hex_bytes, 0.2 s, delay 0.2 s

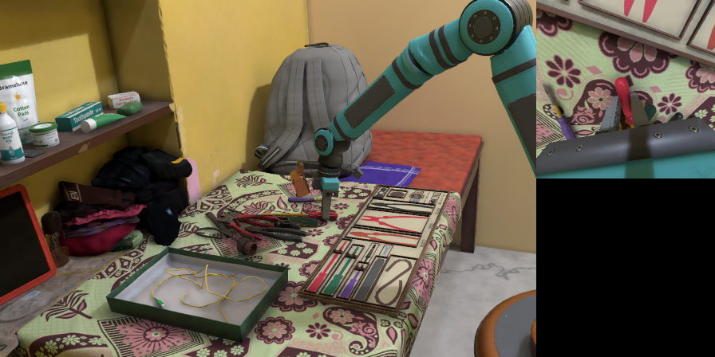R 112 702 1492, -13 99 0, 5 0 -100, 19. Base. Camera 725, -3 36 93, 100 8 0

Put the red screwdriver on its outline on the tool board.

7DD8056ED800800800E19800800800
